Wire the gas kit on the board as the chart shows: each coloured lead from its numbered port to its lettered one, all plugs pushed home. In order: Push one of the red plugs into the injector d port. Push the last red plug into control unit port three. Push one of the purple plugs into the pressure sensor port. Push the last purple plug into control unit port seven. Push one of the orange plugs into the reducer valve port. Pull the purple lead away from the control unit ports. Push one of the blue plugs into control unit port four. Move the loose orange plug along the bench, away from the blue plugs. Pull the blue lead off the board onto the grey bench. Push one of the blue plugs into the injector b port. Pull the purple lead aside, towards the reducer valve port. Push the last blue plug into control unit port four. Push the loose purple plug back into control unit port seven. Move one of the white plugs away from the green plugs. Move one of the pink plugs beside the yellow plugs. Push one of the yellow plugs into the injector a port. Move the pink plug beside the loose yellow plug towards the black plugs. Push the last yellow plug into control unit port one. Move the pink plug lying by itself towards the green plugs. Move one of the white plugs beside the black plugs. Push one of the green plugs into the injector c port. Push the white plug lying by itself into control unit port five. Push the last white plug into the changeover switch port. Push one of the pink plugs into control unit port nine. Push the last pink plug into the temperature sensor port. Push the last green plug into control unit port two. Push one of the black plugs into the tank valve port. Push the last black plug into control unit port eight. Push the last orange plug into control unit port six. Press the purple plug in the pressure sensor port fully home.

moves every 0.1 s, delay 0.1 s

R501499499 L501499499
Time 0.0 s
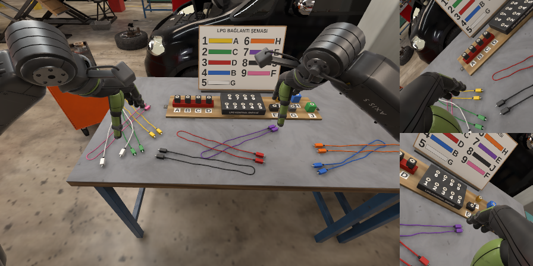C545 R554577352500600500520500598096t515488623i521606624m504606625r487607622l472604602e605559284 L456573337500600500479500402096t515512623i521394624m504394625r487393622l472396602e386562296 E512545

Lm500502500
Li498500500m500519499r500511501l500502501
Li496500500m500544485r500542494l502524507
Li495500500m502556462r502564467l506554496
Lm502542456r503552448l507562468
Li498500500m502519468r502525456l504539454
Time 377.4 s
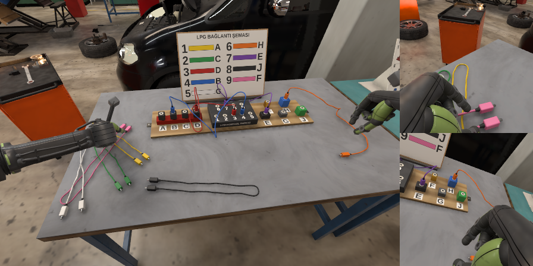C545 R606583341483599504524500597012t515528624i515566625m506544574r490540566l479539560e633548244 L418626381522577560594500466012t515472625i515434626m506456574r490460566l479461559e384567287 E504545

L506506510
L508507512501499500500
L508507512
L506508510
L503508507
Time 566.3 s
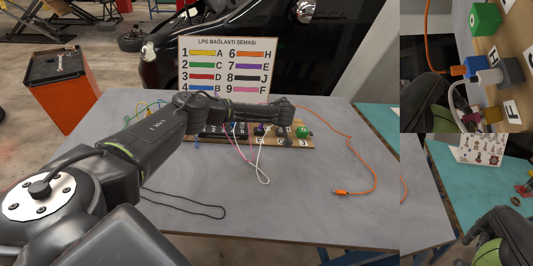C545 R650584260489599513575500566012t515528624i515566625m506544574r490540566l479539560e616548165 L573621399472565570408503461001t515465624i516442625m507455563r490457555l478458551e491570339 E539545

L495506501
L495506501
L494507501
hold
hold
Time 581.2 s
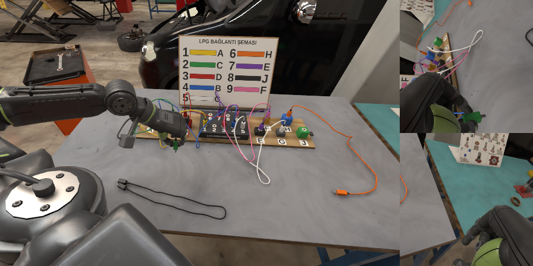C545 R650583260489599513575500566012t515528624i515566625m506544574r490540566l479539560e617548165 L482606345498597523400499494000t515464624i516441625m507455563r490458556l478458551e389546305 E539545

L531501504517506500500t505472487i505527487r500499499
L530502504517506500500
L530503506516506499500
L529504510516507499500
L527507516517507499500
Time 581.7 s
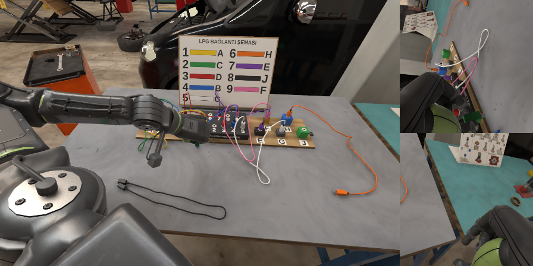C545 R650583260489599513575500566012t515528624i515566625m506544574r490540566l479539560e616548165 L499607349502586551400500505000t516464624i516441625m507455563r490457556l478458551e398551319 E539545

L526511522517506498500
L523513528515506498500
L519514532513506498500
L514512534511504498500e516506512
L510509532508503499500e512505509
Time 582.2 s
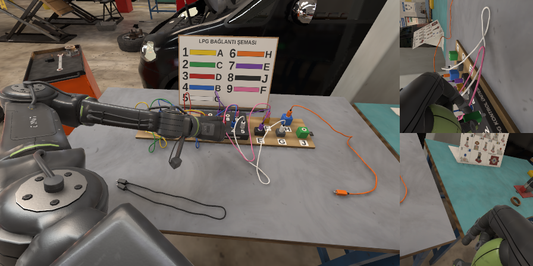C545 R650584260489599513575500566012t515528624i515566625m506544574r490540566l479539560e616548165 L512613364511569571401500516000t517464624i516441625m507455563r490457556l478458551e409559329 E539545

L505504526504502499500e507503505
L500502518501500498500
L498500516501500497500
L498501515
L498500516501500498500
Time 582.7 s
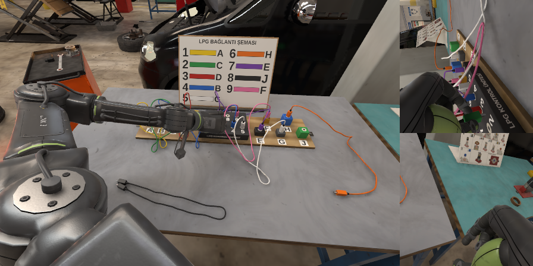C545 R650584260489599513575500566012t515528624i515566625m506544574r490540566l479539560e616548165 L514616376515564575402502518000t517464624i516441625m507455563r490457556l478458551e413560332 E539545

L499500516
L498500515500500498500
L498500514
L498499508t502471487i505528487
hold
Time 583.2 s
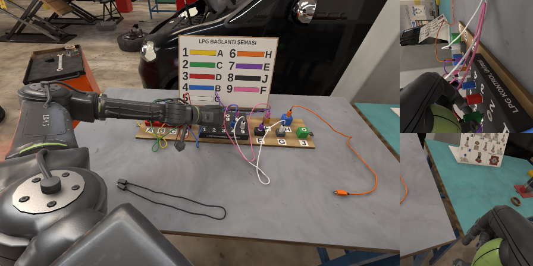C545 R650584260489599513575500566012t515528624i515566625m506544574r490540566l479539560e616548165 L514617385517564575402504518000t517464624i516441625m507455563r490457556l478458551e414560333 E539545

L499499500
Li505529486
hold
hold
L498501498
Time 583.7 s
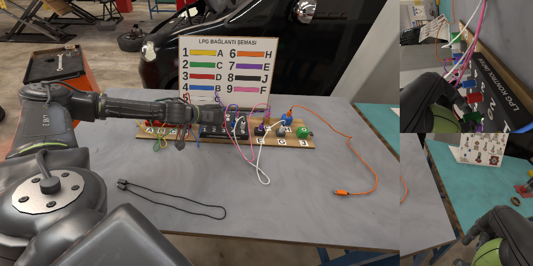C545 R650584260489599513575500566012t515528624i515566625m506544574r490540566l479539560e616548165 L514617385517564575402504518000t516463624i516441625m507455563r490457556l478458551e414560333 E539545

L498502497
L498502498
L499502499
L499503500
L499504500
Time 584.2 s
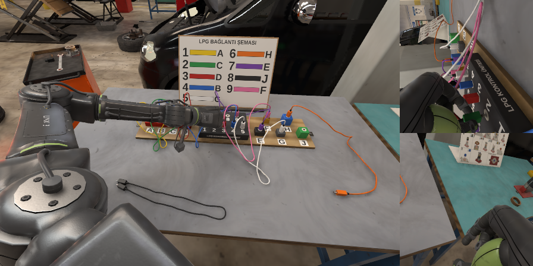C545 R650584260489599513575500566012t515528624i515566625m506544574r490540566l479539560e616548165 L513618385517564575402504518000t516463624i516441625m507455563r490457556l478458551e414561333 E539545

hold
hold
hold
L499501500
L499503500
L498504500
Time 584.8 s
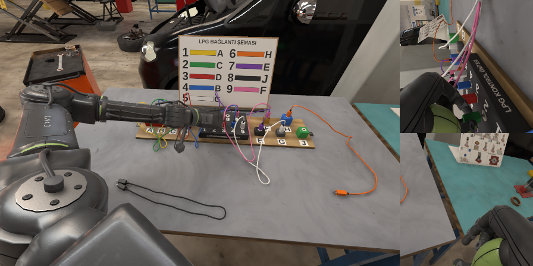C545 R650584260489599513575500566012t515528624i515566625m506544574r490540566l479539560e616548165 L513619385517564575402504518000t515463624i516441625m507455563r490457556l478458551e414561333 E539545

hold
L498503500
L498503500
hold
hold
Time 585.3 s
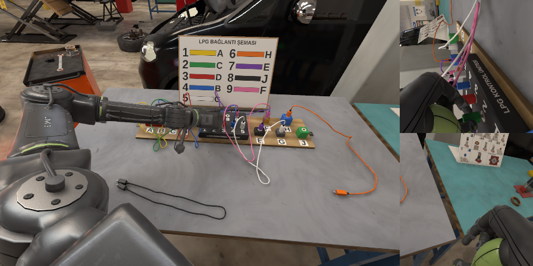C545 R650584260489599513575500566012t515528624i515566625m506544574r490540566l479539560e616548165 L513620385517563575402505518000t515463624i516441625m507455563r490457556l478458551e414562333 E539545

L498504501
L498505501
L497505501
L497506502
hold
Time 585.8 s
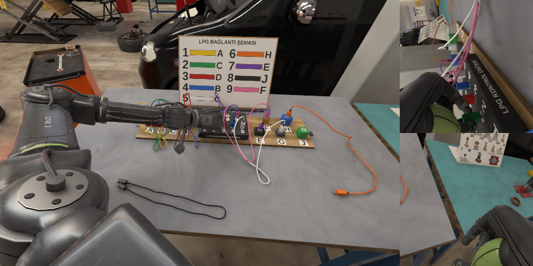C545 R650584260489599513575500566012t515528624i515566625m506544574r490540566l479539560e616548165 L513620385517563575402505518000t514463623i516440625m507455563r490457556l478458551e414562333 E539545

hold
L497507501
L497508502
L497509502
L496510502
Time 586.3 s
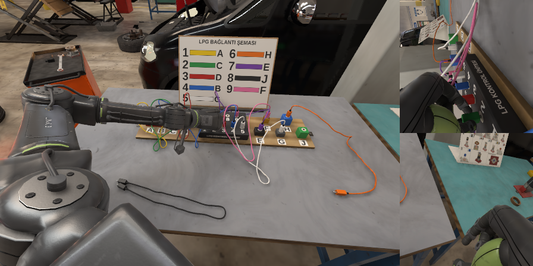C545 R650584260489599513575500566012t515528624i515566625m506544574r490540566l479539560e616548166 L513620385518563576402505519000t513463623i516440625m507455563r490457556l478458551e414562333 E539545

L496509502500500501500
hold
hold
L498503501
L500499500
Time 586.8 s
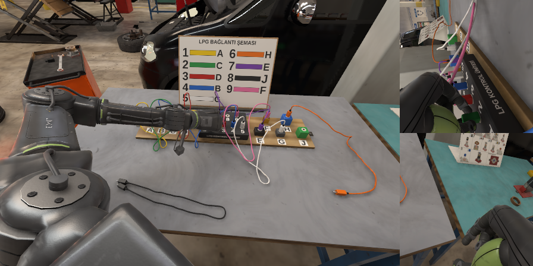C545 R650584260489599513575500566012t515528624i515566625m506544574r490540566l479539560e616548166 L513621385518563576402505519000t513463623i516440625m507455563r490457556l478458551e414563333 E539545

L500498500
L499497500
L499497499
hold
hold
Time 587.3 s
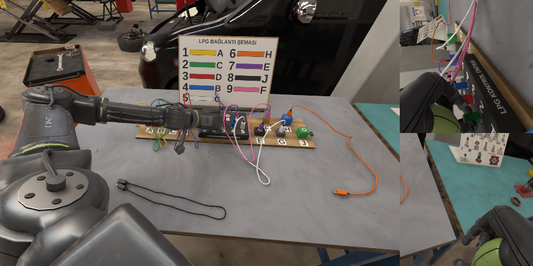C545 R650584260489599513575500566012t515528624i515566625m506544574r490540566l479539560e616548165 L513621384517564575402504518000t515463624i516441625m507455563r490457556l478458551e414562333 E539545

L499497500t503474489i505527488r500500501l500500501
R499499499 Lt502487495i503515494m500500502r500500503l500500503
L500498500t500503500i500500499m500501508r500502508l501502506
Lt500509501i499494500m500501510r500502505l501502507
Lt499509500i498493500r500501503
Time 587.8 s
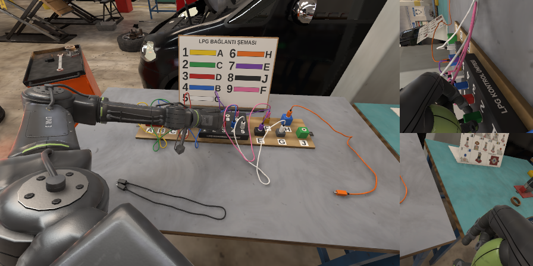C545 R650584260489599513575500566012t515528624i515566625m506544574r490540566l479539560e616548165 L514621385517563575402504519002t516465624i516440625m507456568r490458561l478460555e414562333 E539545

Lt499508500m499500505r500500502l501501503
Lt499504500i499498500l500500501
Lr500500502l500500501
L498500500i500501500r500500502
L497500500t500502501
hold
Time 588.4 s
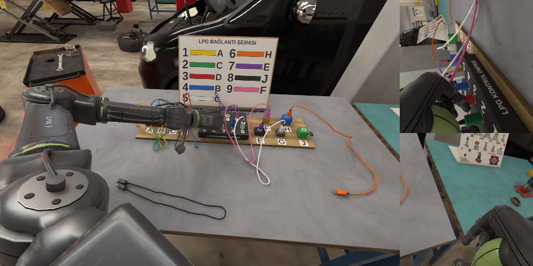C545 R650584260489599513575500566012t515528624i515566625m506544574r490540566l479539560e616548165 L514620385517563575402504519012t515472624i515434625m506457575r490459564l478461559e414562333 E539545

Lr500501501
hold
hold
L497496496t500504501
L496491491
L496485485
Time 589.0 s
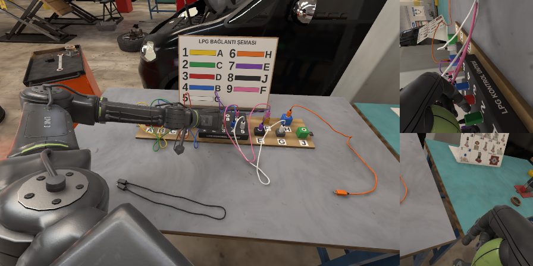C545 R650584260489599513575500566012t515528624i515566625m506544574r490540566l479539560e616548165 L513620383517563575402504518012t515472625i515434625m506457575r490460566l478461559e414562332 E539545

L495479480
L495473480t500499499
L496471483t500498499
L498474489
L500479496499499500500
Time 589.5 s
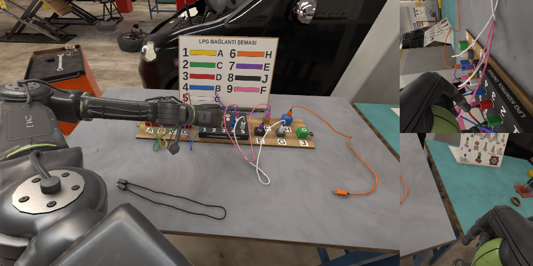C545 R650584260489599513575500566012t515528624i515566625m506544574r490540566l479539560e616548165 L511607374517563576402504519012t515473624i515434625m506457575r490460566l478461559e408557329 E539545

L500474500497496500500t500499500
L500468500495493501500
L498472497491490501500
L496480496488487501500
L493488496488485501500
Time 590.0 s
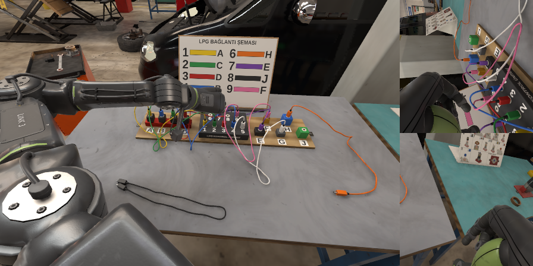C545 R650584260489599513575500566012t515528624i515566625m506544574r490540566l479539560e616548165 L510594373507571570400504506011t515472624i515434625m506457575r490460566l478461559e408555329 E539545

L491492495488485500500
L491493495487485499500
L491493495487485499500
L490493495488485498500
L489494495488485497500
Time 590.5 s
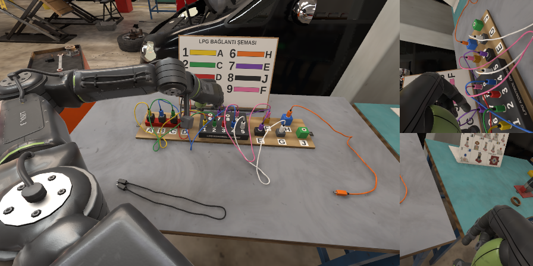C545 R650584260489599513575500566012t515528624i515566625m506544574r490540566l479539560e616548165 L505590370491586550403503477011t515472624i515434625m506457575r490460566l478461559e411553331 E539545

L489494496488485497500
L489493496489485496500
L489493495489485495500
L489494495489485495500
L489494495489486494500
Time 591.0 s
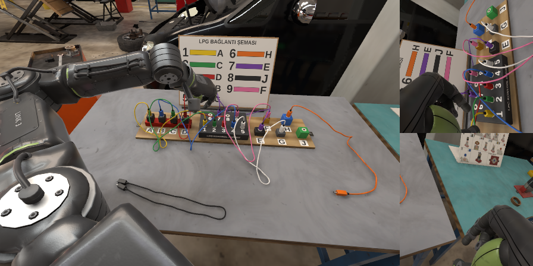C545 R650584260489599513575500566012t515528624i515566625m506544574r490540566l479539560e616548165 L499588367487595527413502450011t515472624i515434625m506457575r490460566l478461559e410552330 E539545

L489494495489486493500
L488494495490485493500
L488494495491485492500
L488494495491486491500
L488494494491486491500
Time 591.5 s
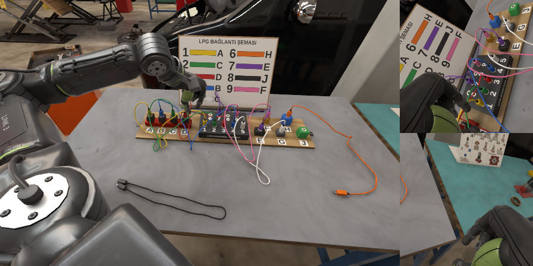C545 R650584260489599513575500566012t515528624i515566625m506544574r490540566l479539560e616548165 L494585364496600505431501428011t515472624i515434625m506457575r490460566l478461559e406551327 E539545

L488495494492486491500
L488495495493486490500
L491496496494488492500
L494497497496492494500
L497499498498496497500
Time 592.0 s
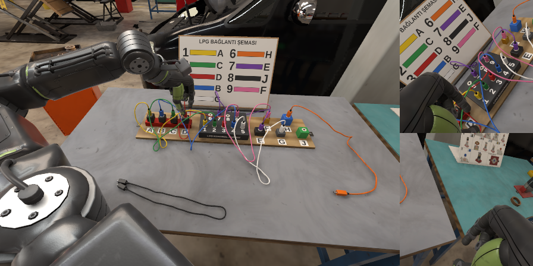C545 R650584260489599513575500566012t515528624i515566625m506544574r490540566l479539560e617548165 L489583361513599493450500413011t515472624i515434625m506457575r490460566l478461559e399550320 E539545

hold
hold
hold
B500500502
B499500508
B499499517
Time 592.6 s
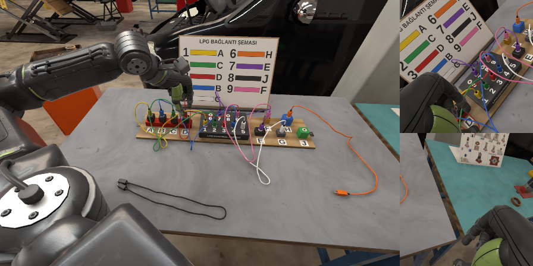C545 R650584260489599513575500566012t515528624i515566625m506544574r490540566l479539560e616548165 L489583361515599492452500412011t515472624i515434625m506457575r490460566l478461559e398550319 E539545

B498498526
B497498534
B497498542
B497497551
B496496557
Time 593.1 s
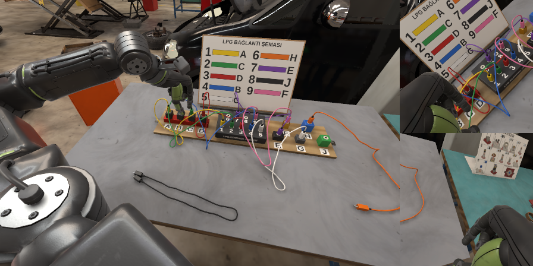C545 R650584260489599513575500566012t515528624i515566625m506544574r490540566l479539560e615548163 L489583361514599492452500412011t515472624i515434625m506457575r490460566l478461559e400550321 E539545

B495496563
B495496568
B495496573
B495496577
B494495580
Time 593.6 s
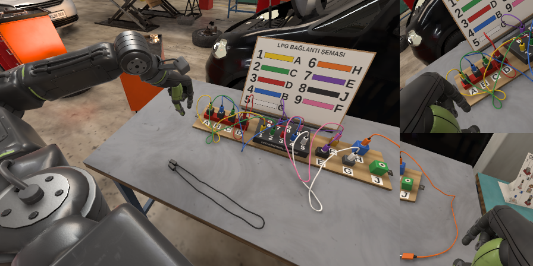C545 R650584260489599513575500566012t515528624i515566625m506544574r490540566l479539560e615548162 L489583361515599492452500412011t515472624i515434625m506457575r490460566l478461559e401550322 E539545

B494495581
B494495581
B494495581
B494495580
B495496578
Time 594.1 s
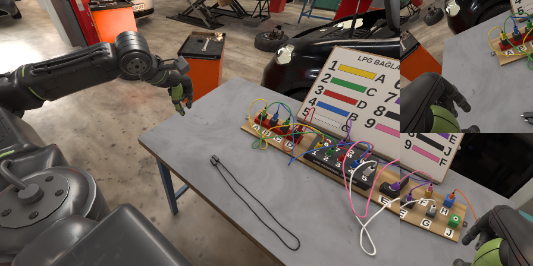C545 R650584260489599513575500566012t515528624i515566625m506544574r490540566l479539560e615548162 L489583361515599492452500412011t515472624i515434625m506457575r490460566l478461559e401550322 E539545

B495496575
Li501500500 B495496570
B495496564
Li500501500 B496496559
Li499500500 B496497552
